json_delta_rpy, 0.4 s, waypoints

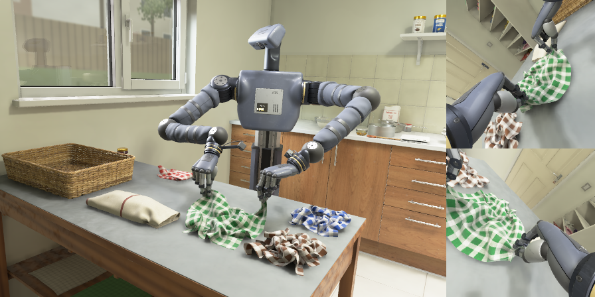R 577 -173 70, 13 -3 -99, 98 -18 13, 0, tips 13 39 125, 24 48 125, 6 50 125, -10 43 56, -22 42 51. L 635 26 91, 26 -27 -93, -44 82 -36, 0, tips 14 -44 124, 24 -48 125, 6 -50 125, -10 -43 56, -22 -42 51. Base. Camera 1668 62 463, -97 -16 -21, -17 98 4

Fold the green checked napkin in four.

{"right": {"position": {"x": -4.7, "y": -2.7, "z": 2.1}, "rotation": {"roll": 0.0, "pitch": -0.3, "yaw": 0.6}, "thumb": {"thumb_x": 7.0, "thumb_y": 40.2, "thumb_z": -22.3}, "index": {"index_x": -6.9, "index_y": -18.8, "index_z": -9.9}, "middle": {"middle_x": -2.5, "middle_y": -18.1, "middle_z": -11.3}, "ring": {"ring_x": -0.1, "ring_y": 0.1, "ring_z": -0.1}, "little": {"little_x": 0.5, "little_y": -0.2, "little_z": 0.3}}, "left": {"position": {"x": -2.7, "y": 2.4, "z": 1.1}, "rotation": {"roll": 0.4, "pitch": 1.2, "yaw": 1.6}, "thumb": {"thumb_x": 7.0, "thumb_y": -37.5, "thumb_z": -22.4}, "index": {"index_x": -7.3, "index_y": 18.1, "index_z": -9.4}, "middle": {"middle_x": -2.6, "middle_y": 18.6, "middle_z": -12.0}, "ring": {"ring_x": -0.4, "ring_y": 0.3, "ring_z": -0.2}, "little": {"little_x": 0.5, "little_y": 0.2, "little_z": 0.3}}}
